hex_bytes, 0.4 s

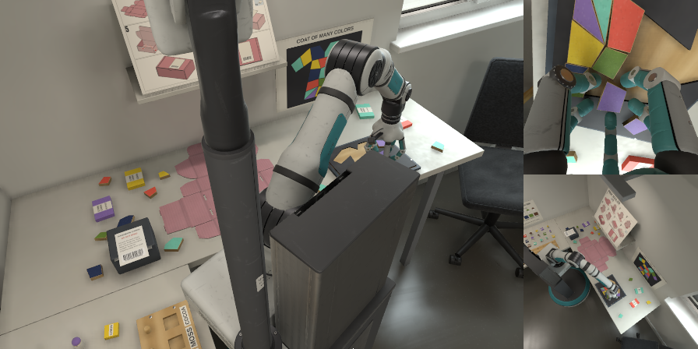R 375 857 992, 0 100 0, 18 0 98, 52, tips 0 -33 146, 32 -10 147, 20 27 147, -20 28 146, -32 -10 146. Base. Camera 1688, -4 68 73, 100 6 0

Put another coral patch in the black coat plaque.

8157EC800800800800AE0800800800800800800800800800800800800800800800800800800
